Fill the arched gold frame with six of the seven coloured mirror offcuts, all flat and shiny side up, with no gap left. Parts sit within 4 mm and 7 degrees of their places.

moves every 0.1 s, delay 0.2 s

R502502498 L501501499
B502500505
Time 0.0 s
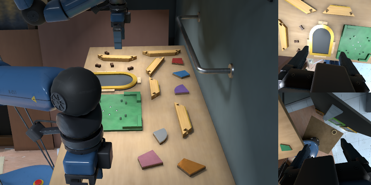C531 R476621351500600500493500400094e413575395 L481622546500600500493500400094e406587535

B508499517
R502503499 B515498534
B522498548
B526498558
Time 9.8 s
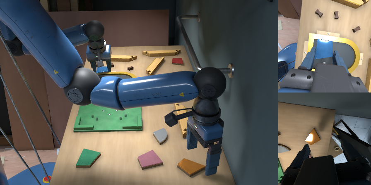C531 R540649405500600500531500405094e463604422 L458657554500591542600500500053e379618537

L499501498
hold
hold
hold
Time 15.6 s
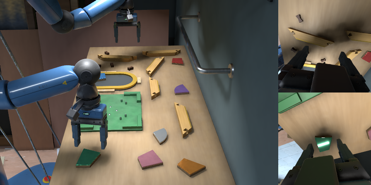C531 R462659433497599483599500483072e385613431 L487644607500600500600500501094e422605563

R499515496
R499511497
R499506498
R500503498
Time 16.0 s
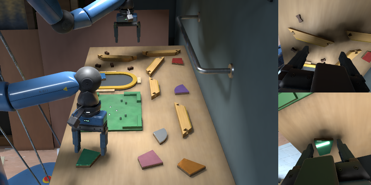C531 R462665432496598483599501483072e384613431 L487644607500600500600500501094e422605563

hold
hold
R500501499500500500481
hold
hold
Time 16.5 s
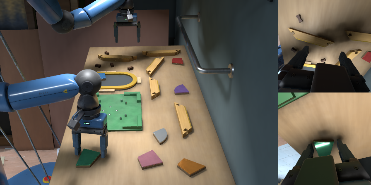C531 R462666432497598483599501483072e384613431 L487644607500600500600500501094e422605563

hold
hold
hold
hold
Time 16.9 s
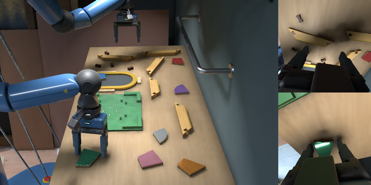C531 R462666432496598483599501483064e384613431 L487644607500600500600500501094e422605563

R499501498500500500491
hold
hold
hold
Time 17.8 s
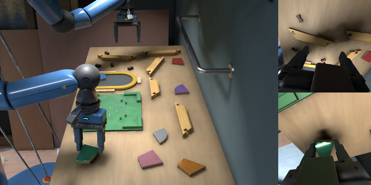C531 R462660433498599485598499480058e384613431 L487644607500600500600500501094e422605563

R506491556510517495500
R507498561510518496500
R507501562510519498500
R507502562509518499500
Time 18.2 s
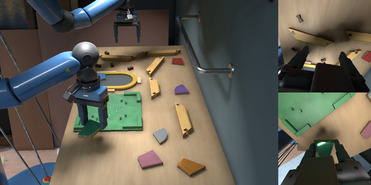C531 R465650455504600498589495455058e393615424 L487644607500600500600500501094e422605563

R507501562508518500500
R506501562507518501500
R506501562505518503500
R506501562504518504500
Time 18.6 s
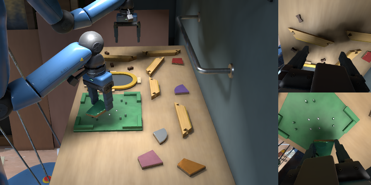C531 R469650482507599508573500431058e408618428 L487644607500600500600500501094e422605563

R506501561503518505500
R505501561501518506500
R505501561500518507500
R505501560498518507500
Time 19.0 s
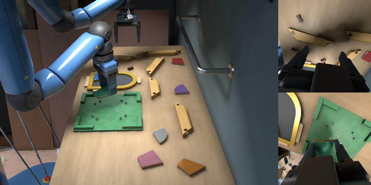C531 R472650509503599510551507414058e424617445 L487644607500600500600500501094e422605563

R505501560497518508500
R504502560496518509500
R504505557495518509500
R503513546495515507500
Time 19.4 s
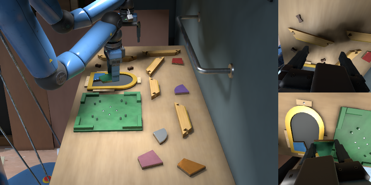C531 R475651536493600506525508403058e437609468 L487644607500600500600500501094e422605563

R502519534496512505500
R501520519497508504500
R500517507499505502500
R499511501
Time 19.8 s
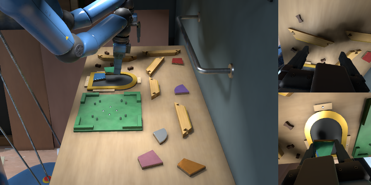C531 R476657555484599501503501400058e445597485 L487644607500600500600500501094e421605563

R499504499500500500500
hold
hold
hold
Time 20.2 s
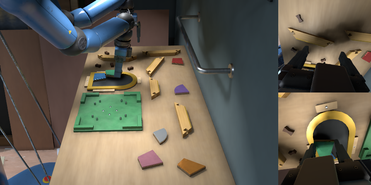C531 R476660556482598500501501400058e446596486 L487644607500600500600500501094e422605563

hold
R499499499
hold
hold
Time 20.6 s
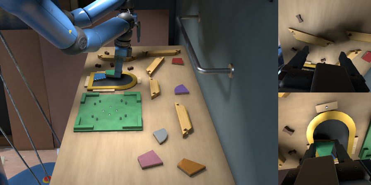C531 R476660556482598500501500400058e446596486 L487644607500600500600500501094e422605563

hold
R499500499
R498501500
R498503500
R499504499
R500505499
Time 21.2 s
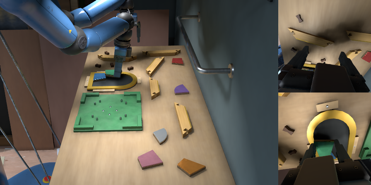C531 R476661557482598500501500400058e446596486 L487644607500600500600500501094e422605563

R500506499
R499506499
R498505499
R498504499
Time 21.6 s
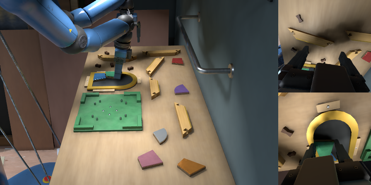C531 R476663557482598500501500400058e446595487 L487644607500600500600500501094e422605563

R498502499
R498501500500500500510
hold
hold
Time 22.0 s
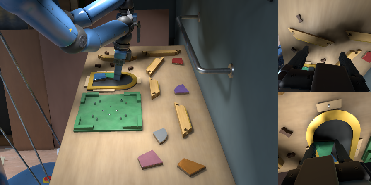C531 R475664557482598500501500400058e446595487 L487644607500600500600500501094e422605563

hold
hold
hold
hold
hold
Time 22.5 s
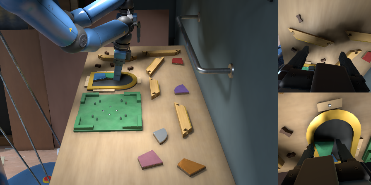C531 R475664558482598500501500400068e446595487 L487644607500600500600500501094e422605563

R501488498501500499500
R504476496501500497510
R517472491501499493500
R533475485501498489500
R545485480501498486500
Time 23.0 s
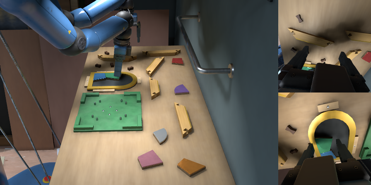C531 R479656556488599501502502400075e445597484 L487644607500600500600500501094e422605563

R553494477501498485500
R556499475501498485500
R556500475501498484500
R556500475501498484500
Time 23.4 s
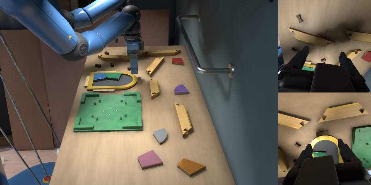C531 R501652546510600503505502400078e448600479 L487644607500600500600500501094e422605563

R556500476501498484500
R556502476501498484500
R554505478501497484500
R546510483501498486500
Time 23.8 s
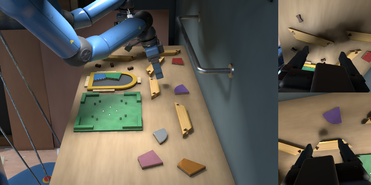C531 R526652535533594504509502400078e452601473 L487644607500600500600500501094e422605563

R536514489501499488500
R525514494500499492500
R514513498500499495500
R506508499
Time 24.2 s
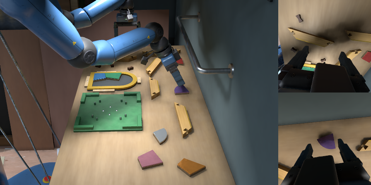C531 R543657530548588505511500401078e456600471 L487644607500600500600500501094e422605563

hold
hold
hold
R501501500
R503503501
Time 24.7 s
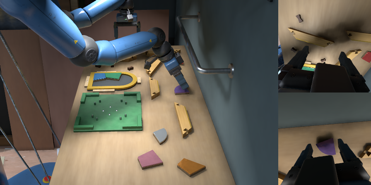C531 R545659530550586506512500401078e456600471 L487644607500600500600500501094e421605563

R505508501
R505512500
R505511500
R505509500
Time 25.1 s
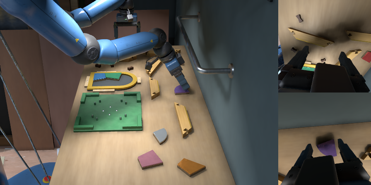C531 R547661531550587506512500401078e459597473 L487644607500600500600500501094e422605563

R503506499
R501503499
hold
R499501499
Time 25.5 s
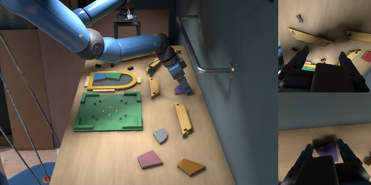C531 R549664531550586506512500401078e461595474 L487644607500600500600500501094e422605563

R499501499501500500481
hold
hold
hold
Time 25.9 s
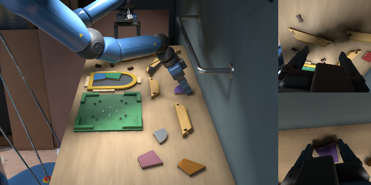C531 R549665531550586506512500401078e461595474 L487644607500600500600500501094e422605563

hold
hold
hold
R500500498500500500492
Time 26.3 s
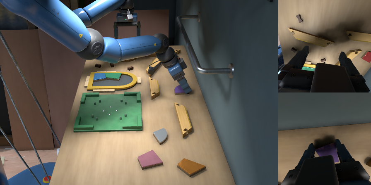C531 R549665531550586506512500401064e461595474 L487644607500600500600500501094e422605563

hold
hold
R499500499
R499498499500499500500
R498488499498495502500
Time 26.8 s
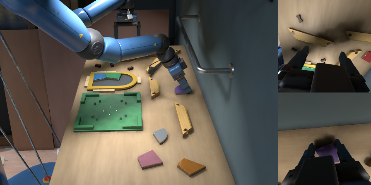C531 R549665531550586506512500401064e461595474 L487644607500600500600500501094e422605563

R495479500495490504500
R487478501492482506500
R478481502489474508500
R470487504488468510500
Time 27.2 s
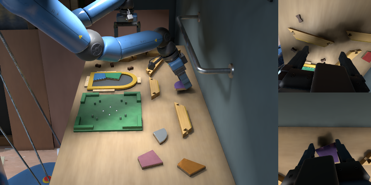C531 R546658531544590507528494404064e460596473 L487644607500600500600500501094e422605563

R464493506489465511500
R462498506491463511500
R461501506493462511500
R462501506495462510500
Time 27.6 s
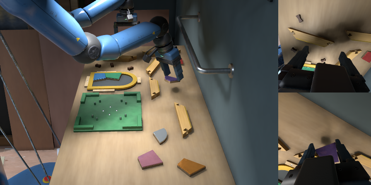C531 R532654534524596510573489433064e458598473 L487644607500600500600500501094e422605563

R461501505497462510500
R461501506499462510500
R461501506501462510500
R462500506503462509500
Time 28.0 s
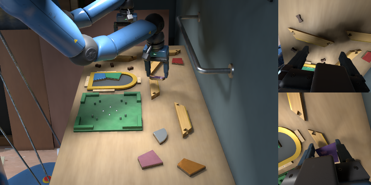C531 R517654537505599513598498478064e456599473 L487644607500600500600500501094e422605563

R462500505505462509500
R462500505508462509500
R462500506510463509500
R462502506512463508500
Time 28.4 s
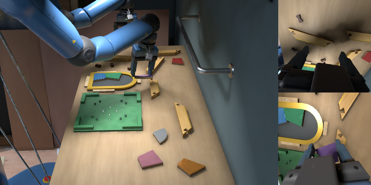C531 R498654541480597516589511543064e453600473 L487644607500600500600500501094e422605563

R463504505513465508500
R469506504512470507500
R476507503511476505500
R484510501509483504500
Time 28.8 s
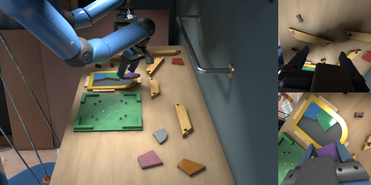C531 R482655544460590517554508584064e451601473 L487644607500600500600500501094e422605563

R490511500507489503500
R495507500
R498502499501499500500
hold
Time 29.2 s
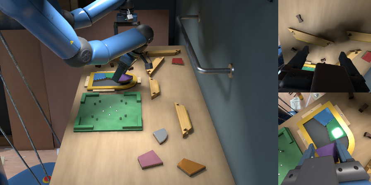C531 R477659545453586518537501593064e451601474 L487644607500600500600500501094e422605563

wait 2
R500501500
R499502500
R499504499
R499505499
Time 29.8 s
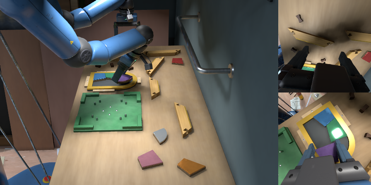C531 R477659545453586518537501593064e451601474 L487644607500600500600500501094e422605563

R499504499
R498503500
R498504500
R499504499
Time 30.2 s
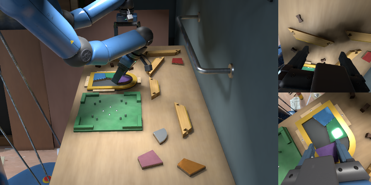C531 R477661545453586518537501593064e451601474 L487644607500600500600500501094e422605563

R500504498
R501504498
R501503498
R500502497500499499510
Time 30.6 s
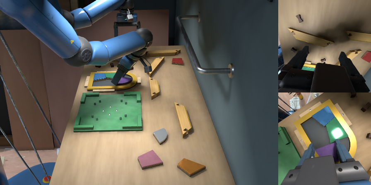C531 R477663545453586518537501593064e451601474 L487644607500600500600500501094e422605563

hold
R500500498500500500500
hold
hold
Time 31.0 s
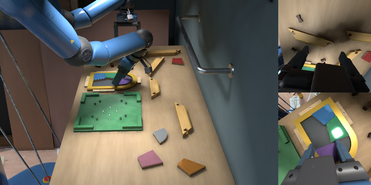C531 R477663545453587518536500593064e451601474 L487644607500600500600500501094e422605563

R499501499
hold
hold
R500488497500501499500
R502477492500502497500
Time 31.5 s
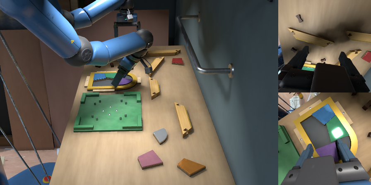C531 R477663545453587518536501593074e451601474 L487644607500600500600500501094e422605563

R506477478500505494500
R510483462500508491504
R514492451500509489500
R516499444499510489500
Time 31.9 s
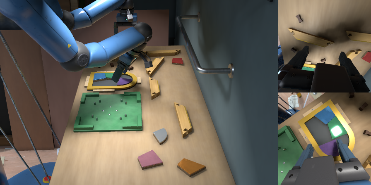C531 R479655539461590520542498591074e445607465 L487644607500600500600500501094e422605563

R516501442499511490500
R516502442499511490500
R516502443499511491500
R516502442498511492500
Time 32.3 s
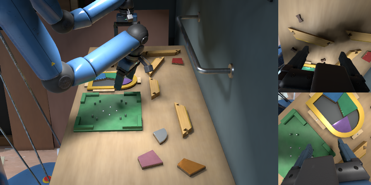C531 R486653515479595524555491583078e434615449 L487644607500600500600500501094e422605563

R516502441498510493500
R515502441497510494500
R515502441496510495500
R515502441496510497500
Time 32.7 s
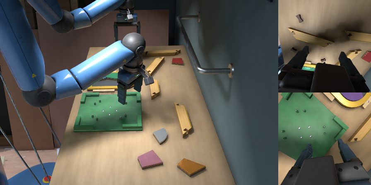C531 R492653490494597524566486574078e425618439 L487644607500600500600500501094e422605563

R514502441495510498500
R514502440494510499500
R514502440494510500500
R514502440493510501500
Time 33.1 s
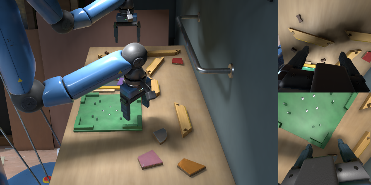C531 R498653464502598518576487564078e422618436 L487644607500600500600500501094e422605563

R513503439492509502500
R513504441492509502500
R511506449493508501500
R509509459494507501500
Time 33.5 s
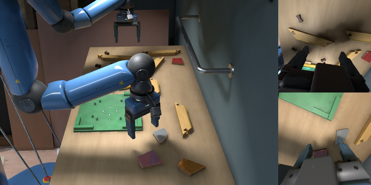C531 R504654438501600508585494553078e426617434 L487644607500600500600500501094e422605563

R506513472496504501500
R504513483497502501500
R501508492
hold
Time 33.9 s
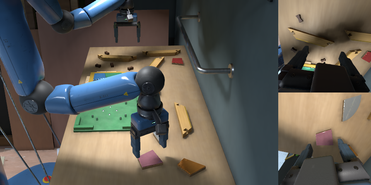C531 R507658423500600501589500546078e430617432 L487644607500600500600500501094e422605563

R499502499
hold
hold
hold
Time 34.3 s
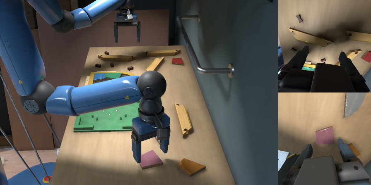C531 R507659422499600500589500545078e430617432 L487644607500600500600500501094e422605563

R500502499
hold
R500502499
hold
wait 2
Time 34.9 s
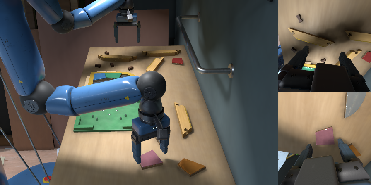C531 R507659422499600500589500545078e430617432 L487644607500600500600500501094e422605563

R499508499500500499500
R499514499
R499516499
R500514499
R500511499
